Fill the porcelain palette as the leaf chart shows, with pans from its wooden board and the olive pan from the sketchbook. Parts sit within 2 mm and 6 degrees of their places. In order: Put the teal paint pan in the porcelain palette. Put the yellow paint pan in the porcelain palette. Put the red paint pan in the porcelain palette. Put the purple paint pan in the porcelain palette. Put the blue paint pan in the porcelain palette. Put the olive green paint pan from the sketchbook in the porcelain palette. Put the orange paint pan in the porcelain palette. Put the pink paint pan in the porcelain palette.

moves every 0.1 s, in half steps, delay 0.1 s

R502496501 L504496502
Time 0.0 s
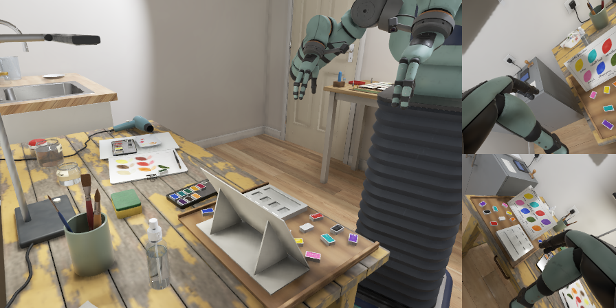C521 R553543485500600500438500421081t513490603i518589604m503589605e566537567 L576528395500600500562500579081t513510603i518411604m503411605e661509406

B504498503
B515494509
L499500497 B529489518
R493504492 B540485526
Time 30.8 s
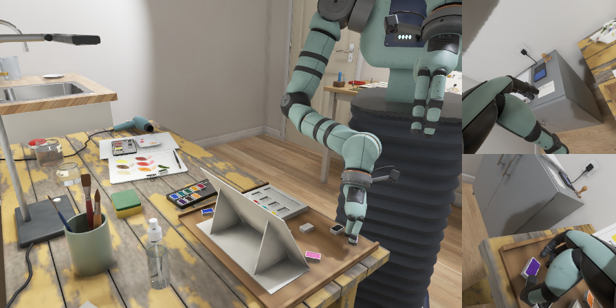C521 R564609398500600500456500410021t514516590i513563591m505536562e546552487 L563528359500600500548500588081t513510603i518411604m503411605e645509384

R502508501
hold
hold
R502498501
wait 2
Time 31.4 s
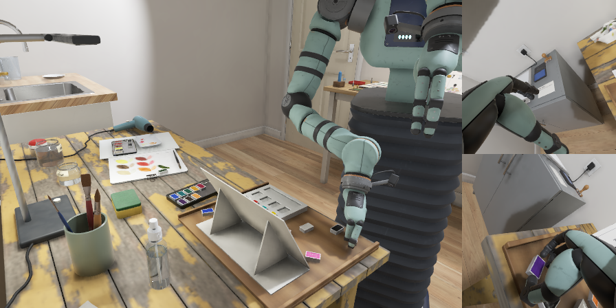C521 R565611398500600500456500410021t514516590i513563591m505536562e547552487 L563528359500600500548500588081t513510603i518411604m503411605e645509384

Rt500505500i500495500
hold
Ri500495500
Rt500500501i500499500
Rt500500499i500498499
Rt500502499i501495498m500500498
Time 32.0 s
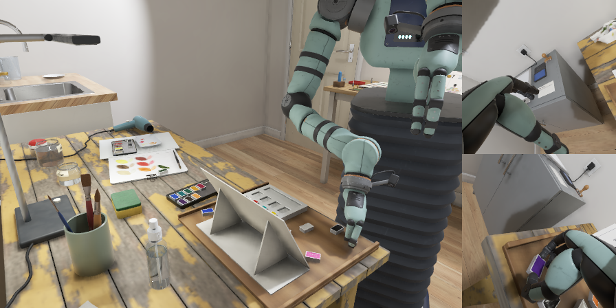C521 R565611398500600500456500410017t514519591i514560592m505536562e547552487 L563528359500600500548500588081t513510603i518411604m503411605e645509384

Rt500505498i501494498m500500497
hold
R498492503t501507498i501494498m500500497
R494484505500502500500m500500497
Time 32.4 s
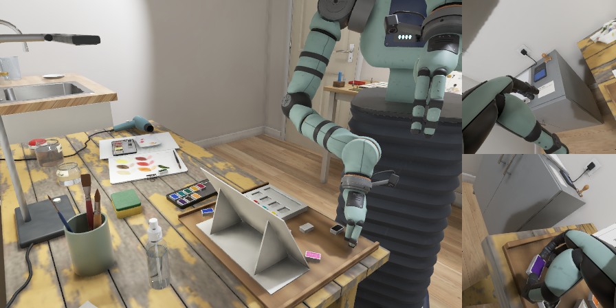C521 R565611398500600500456500410015t514519590i514558591m505536560e547552487 L563528359500600500548500588081t513510603i518411604m503411605e645509384

R483478515501506503500
R468474526501512506500m500500497e483498522
R447474539501516506500
R429478551503516507500
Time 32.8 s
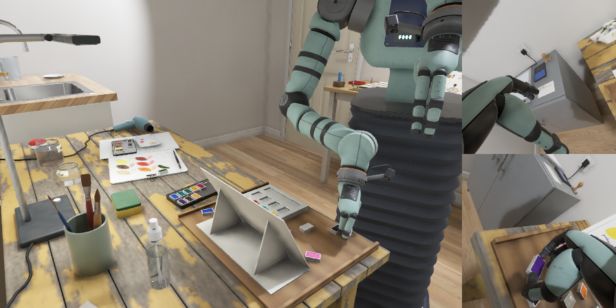C521 R560607401498600500452499412015t514520590i514558591m505537556e544552491 L563528359500600500548500588081t513510603i518411604m503411605e645509384

R419480559503516507500m500500498
R415484561503518507500e466488554
R415488561503518509500e465484551
R416490559503516509500m500501499e471482550
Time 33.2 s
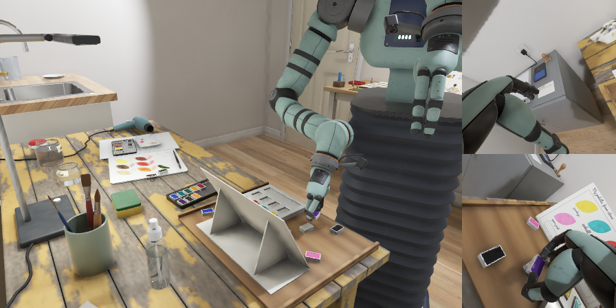C521 R541602415493600503440498420015t514520590i514558591m505537554e536550506 L563528359500600500548500588081t513510603i518411604m503411605e645509384

R416492559503516507500e473480550
R415496561503518507500e473476547
R416498559502518508500e475476544
R420500557502518508500e479478539
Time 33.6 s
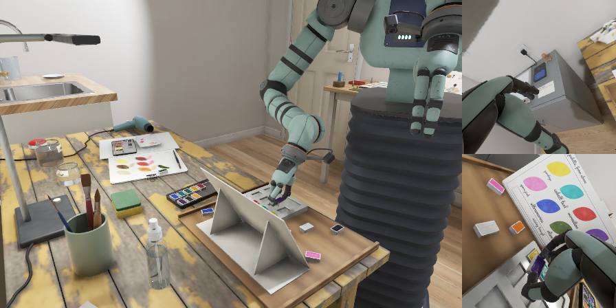C521 R524602427489599505432496427015t514520590i514558591m505537553e531546515 L563528359500600500548500588081t513510603i518411604m503411605e645509384

R429504551504518508500
R441506540504516508500
R461506529503514507500
R478506519501512506500
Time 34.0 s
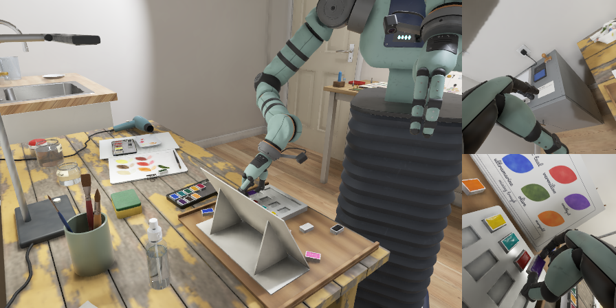C521 R508603438485598509423494437015t514520590i514558591m505538553e528542522 L563528359500600500548500588081t513510603i518411604m503411605e645509384

R492506509501508506500
hold
hold
hold
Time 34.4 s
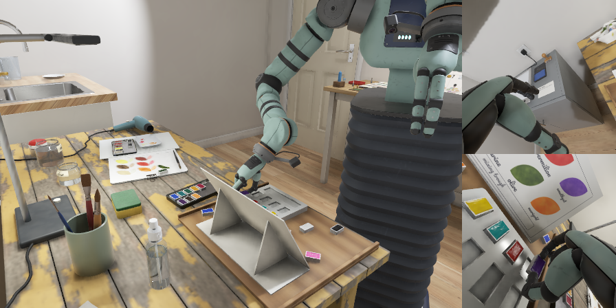C521 R504605441482598511419492441015t514520590i514558591m505538553e529543522 L563528359500600500548500588081t513510603i518411604m503411605e645509384

hold
R504502501501496498500
R504508501501494496500
R503508502
R503504502500498500500
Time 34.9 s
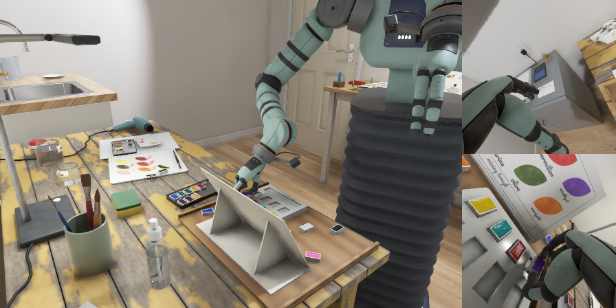C521 R504606441484598511421494439015t514520590i514558591m505538553e529542522 L563528359500600500548500588081t513510603i518411604m503411605e645509384

R504500501500498500500
R506498499498500496500
R504498501494500491500
R503498502491500484500
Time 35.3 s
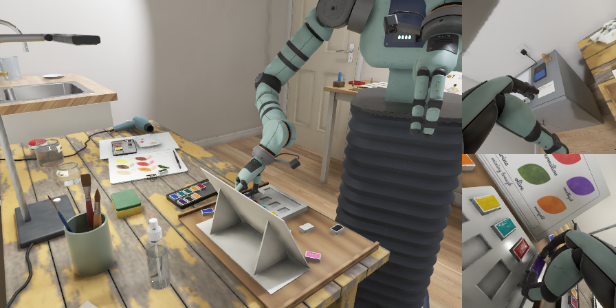C521 R505607441486599510421495439015t514520590i514558591m505538553e528542523 L563528359500600500548500588081t513510603i518411604m503411605e645509384

R501500503487500479500e480478511
R498502503486500478500
R499500502490500486500
hold
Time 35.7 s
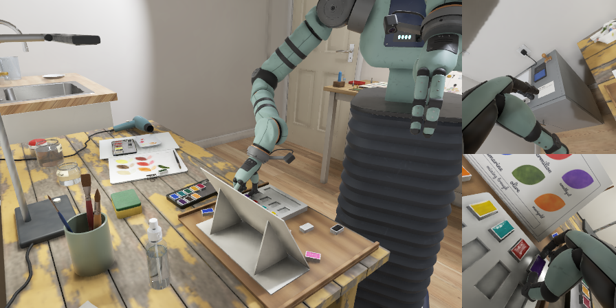C521 R505608441499600501421500439015t514520590i514558591m505538553e525539525 L563528359500600500548500588081t513510603i518411604m503411605e645509384

hold
hold
Rt500503499i501497499
Rt500501500i500499500
Rt500499500i500501500
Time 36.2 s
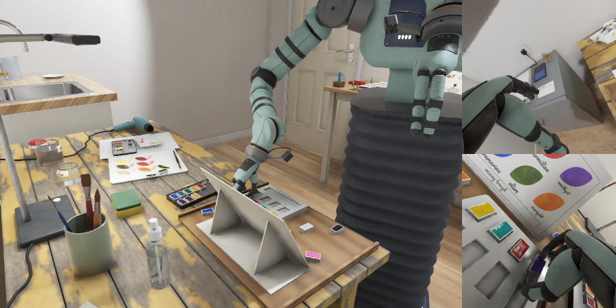C521 R505608441501600500421501439015t514520590i514558591m505538553e525538526 L563528359500600500548500588081t513510603i518411604m503411605e645509384

Rt500498500i500502500
Rt500497500i500503500
Rt499497500i499503500
Rt499497500i499503500
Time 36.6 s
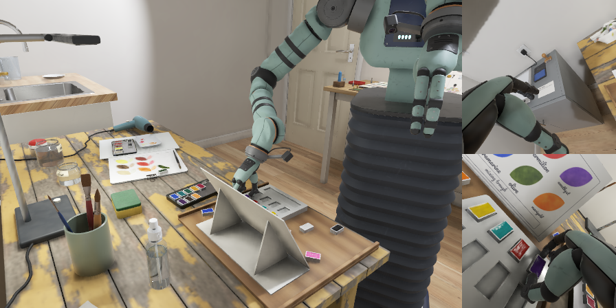C521 R505608441501600500421501439018t514518591i514560591m505538553e525538526 L563528359500600500548500588081t513510603i518411604m503411605e645509384

Rt500498500i499503500
R498492499
R492486497500502500500
R480482491497508498500m500499503
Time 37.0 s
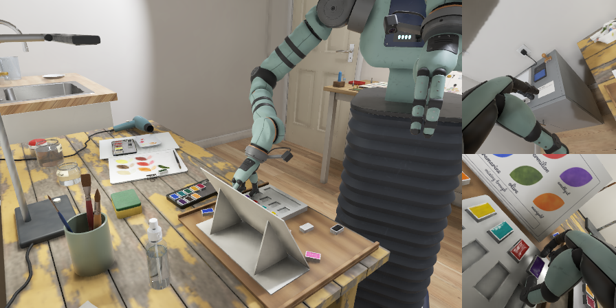C521 R505608441501600500421501439023t514515591i514563591m505538553e525538525 L563528359500600500548500588081t513510603i518411604m503411605e645509384

R459484482493518495500i500500501m500500505
R440486474492524497500t499500500m500500505
R426488466491526499500i500499500m500500505
R426492466492526497500m500500504
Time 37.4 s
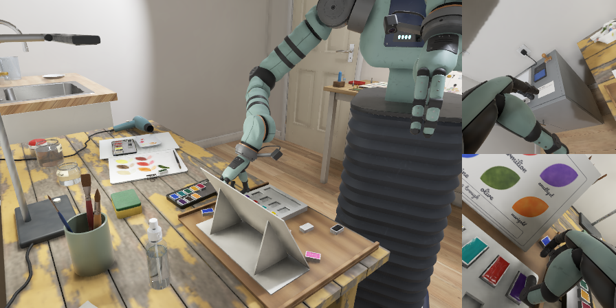C521 R496605437503600495414500449023t514515591i513564592m505537557e523538521 L563528359500600500548500588081t513510603i518411604m503411605e645509384

R437494472491526496500m500500504
R454498478491524499500
R475500488493518500500
R489500495496510499500
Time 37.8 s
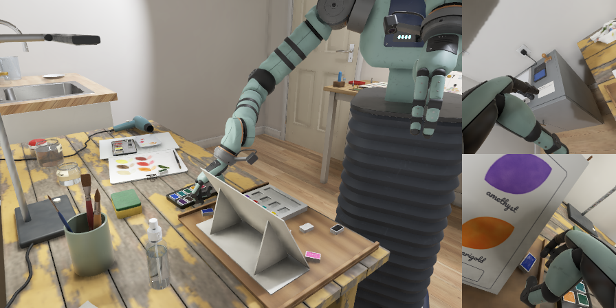C521 R481605430505599488406500466022t513515591i514563591m505537562e523539512 L563528359500600500548500588081t513510603i518411604m503411605e645509384

hold
hold
hold
R503508495501500503500
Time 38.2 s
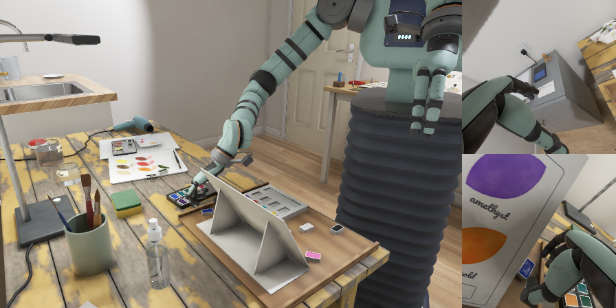C521 R480605429505599486405500470022t513515591i514563591m505537562e523539510 L563528359500600500548500588081t513510603i518411604m503411605e645509384

R504518491
R505518493
R504516498
R503510499
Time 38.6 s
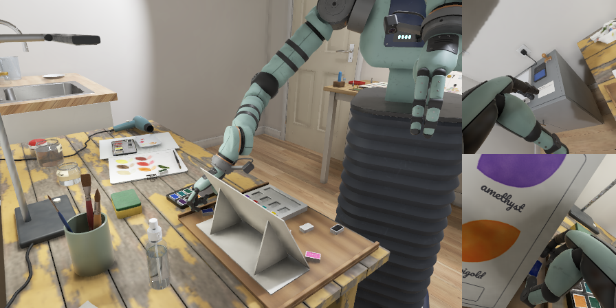C521 R480609428504599487405499470022t513515591i514563591m505537562e524541508 L563528359500600500548500588081t513510603i518411604m503411605e645509384

R502504501
hold
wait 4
R503494499
hold
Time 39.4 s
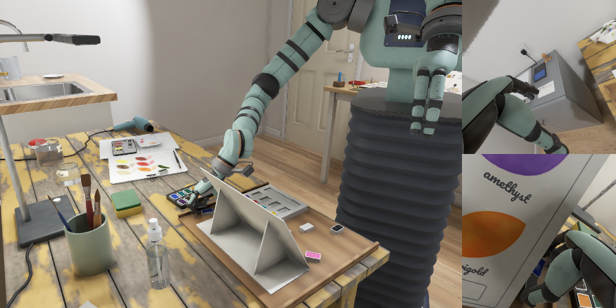C521 R480611428504599486405499470022t513515591i514563591m505537562e525541507 L563528359500600500548500588081t513510603i518411604m503411605e645509384

hold
hold
Rt501505500i501495500
hold
hold
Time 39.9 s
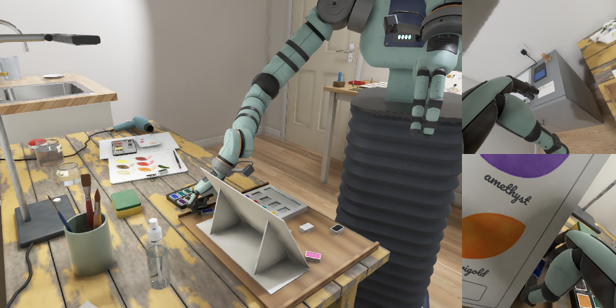C521 R480611428504599486405499470019t514517591i514561591m505537562e525541507 L563528359500600500548500588081t513510603i518411604m503411605e645509384

Ri500498500
R505492503t500500499
R509486511502500501500t500502499i501496499m500500498e492494512
R519480522503496502500t500504498i501494498m500500497
R532476534504490505500
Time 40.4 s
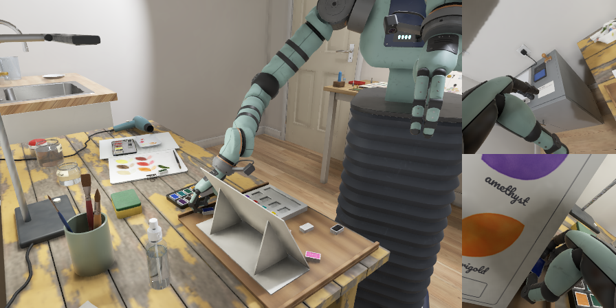C521 R481610429503599487405499470017t514519590i514559591m505537562e524541508 L563528359500600500548500588081t513510603i518411604m503411605e645509384

R554472542505486506500t500506499i500493498m500500497
R576472545505486506500
R591474538507486507500m500500497
R601480523507484507500i501494498
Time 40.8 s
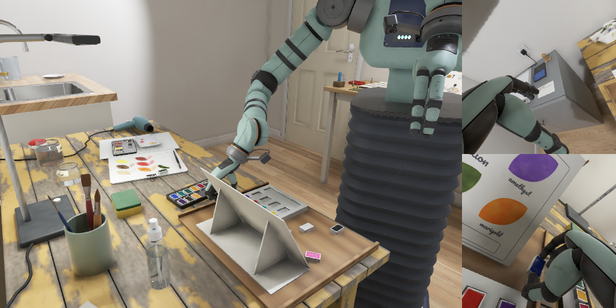C521 R492604437500600491408496462016t514519591i514557591m505537558e526540521 L563528359500600500548500588081t513510603i518411604m503411605e645509384

R605486506507484507500e530518516
R603490488507486507500m500500498e532526495
R591498477505486506500e532528481
R570506472505486506500e525524474
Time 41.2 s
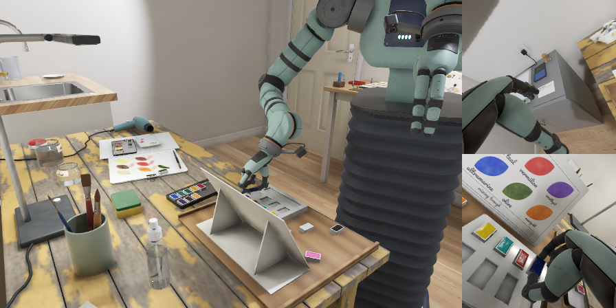C521 R513601438494600496413493451015t514519591i514558591m505537556e533545525 L563528359500600500548500588081t513510603i518411604m503411605e645509384

R547510477505486506500m500500498
R527512485505490503500
R513510495503494502500
R506502499
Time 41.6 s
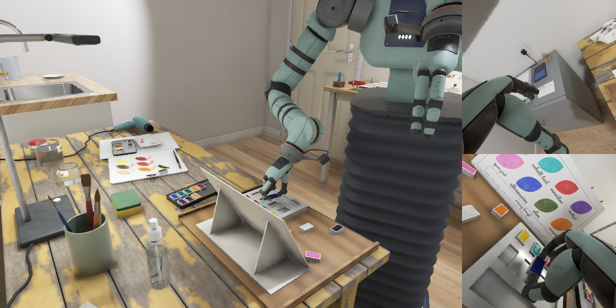C521 R524604433490600499419492443015t514519591i514558591m505537554e537549520 L563528359500600500548500588081t513510603i518411604m503411605e645509384

hold
hold
R502502501497498501500
R502506501
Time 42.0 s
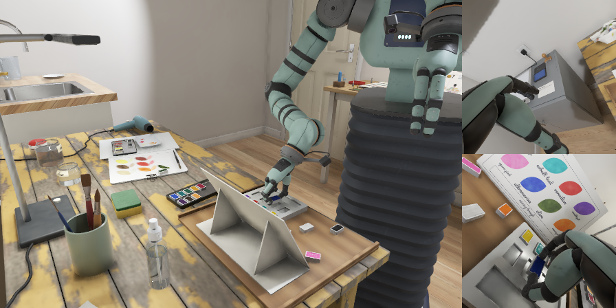C521 R524605433490599499419491442015t514519591i514558591m505537553e537549520 L563528359500600500548500588081t513510603i518411604m503411605e645509384

R502506501
R502504501
R504502501498500499500
R504500501498500496500
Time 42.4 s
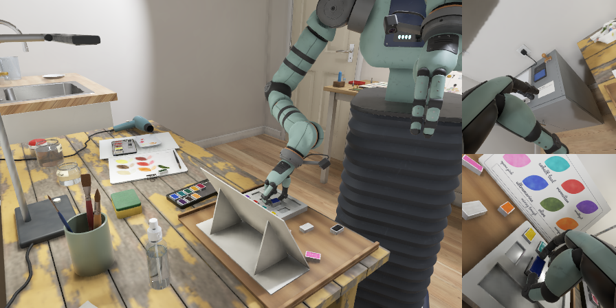C521 R524607433490599498420491441015t514519591i514557591m505537553e537549520 L563528359500600500548500588081t513510603i518411604m503411605e645509384

R504498501494500491500
R502498501490500486500
R501500503487500479500
R498502503487500477500
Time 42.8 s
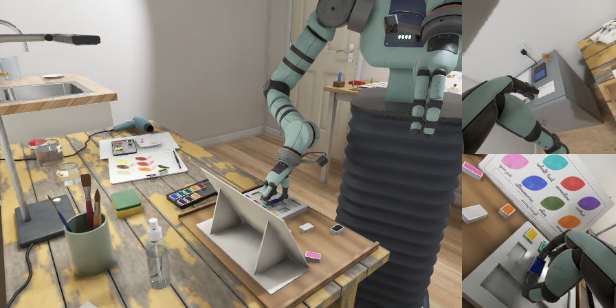C521 R525607433498600493419494442015t513520591i514558591m505537553e536548522 L563528359500600500548500588081t513510603i518411604m503411605e645509384

R499500502491500484500
hold
hold
Rt501504498i501495498
Rt500501500i500498500
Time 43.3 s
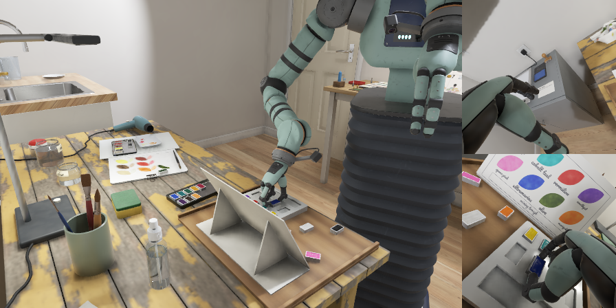C521 R525608433508599488419499442015t514520591i514558592m505537553e534545524 L563528359500600500548500588081t513510603i518411604m503411605e645509384

Rt500499500i500501500
Rt500498500i500501500
Rt500498500i500502500
Rt500497500i500502500
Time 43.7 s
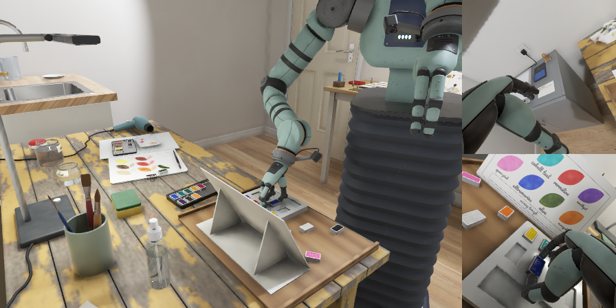C521 R525608433508599488419499442018t514518591i514560592m505537553e534545524 L563528359500600500548500588081t513510603i518411604m503411605e645509384

Rt499496500i499503499
Rt499496500
Rt499497500i500502500
hold
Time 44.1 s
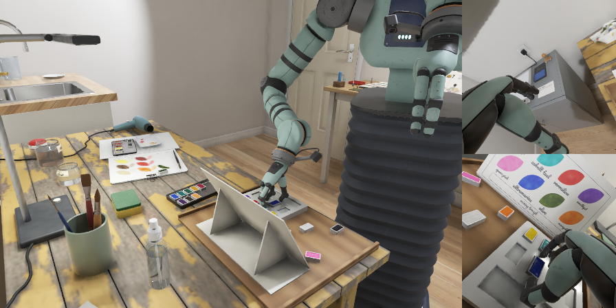C521 R525608433508599488419499442023t513514591i514563591m505537553e534545524 L563528359500600500548500588081t513510603i518411604m503411605e645509384

R502496501
R499488504e490494500
R493478507501500503500t500501500
R478470514507500505500t501502500m500499504
R464466524510498507500m500500505
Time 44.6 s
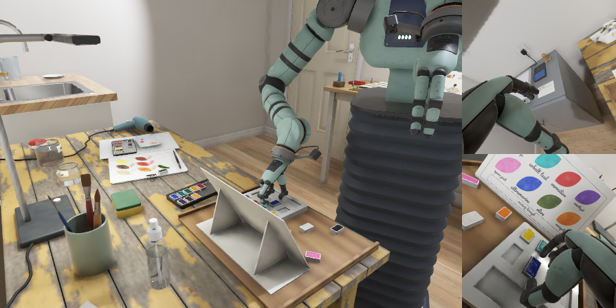C521 R524606434507599488419498442024t513513591i514563592m505537553e532544525 L563528359500600500548500588081t513510603i518411604m503411605e645509384

R459466528512498508500m500500505
R460470526513498509500m500500505
R471478521510498507500m500500504
R482486512507500505500m500500503
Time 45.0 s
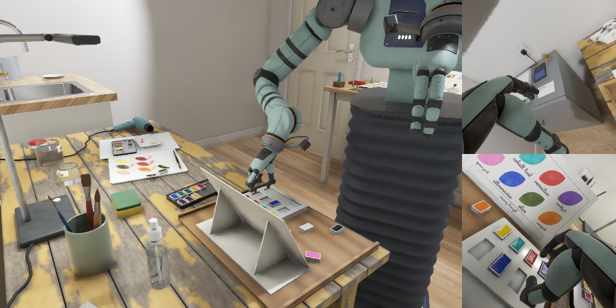C521 R514599440501600497420499440022t514515591i514563592m505536560e526538529 L563528359500600500548500588081t513510603i518411604m503411605e645509384

R494492505
R501496503502500501500
hold
hold
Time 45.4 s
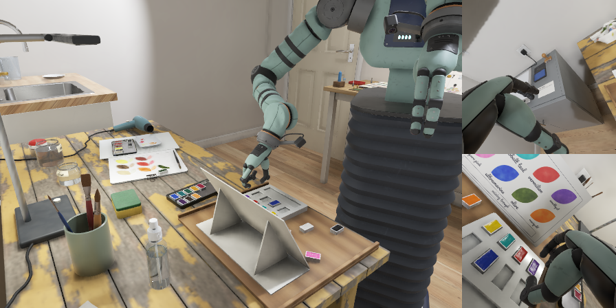C521 R512598442500600500420500440022t514515591i514563592m505537562e526537529 L563528359500600500548500588081t513510603i518411604m503411605e645509384

hold
Rt500499503i499503504
Rt500492510i498511511
Rt501483513i499520512
Rt500477509i500521507
hold
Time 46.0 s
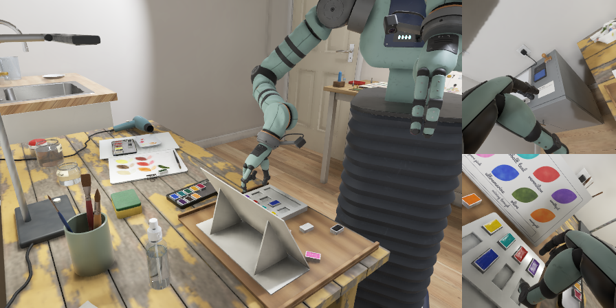C521 R512598442500600500420500440042t514504602i512580604m505537562e526537529 L563528359500600500548500588081t513510603i518411604m503411605e645509384

Rt499491500i501506499
Rt499496500
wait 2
R489496509t500503501i500493502e488486504
R471496521t500508501i500486502
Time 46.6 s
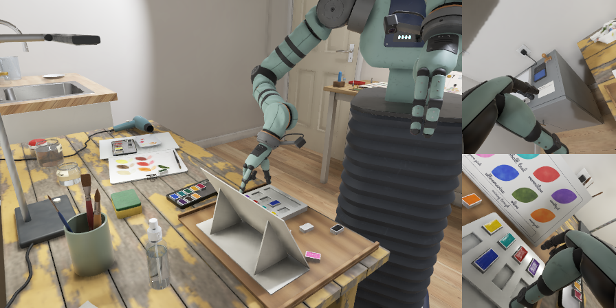C521 R512598442500600500420500440061t513490603i513589603m505537562e526537529 L563528359500600500548500588081t513510603i518411604m503411605e645509384

R453498533t500512501i500483501
R439500543t500513500i500487500
R425498550t500511500i500489500
R417498557t500511500i500494500
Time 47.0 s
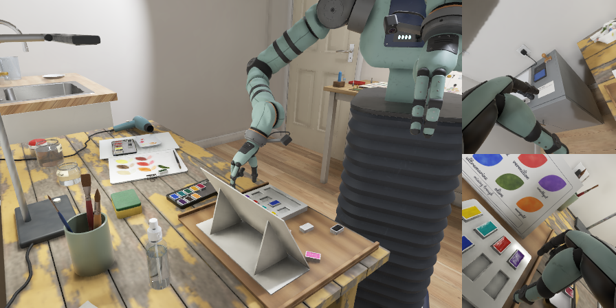C521 R502598448500600500420500440041t513501605i513572605m505537562e521530534 L563528359500600500548500588081t513510603i518411604m503411605e645509384

R415498558t500512500i500495500e474444521
R415500558i500495500e475446515
R415498558t500504499i500492499
R415498558t500499500i500499500
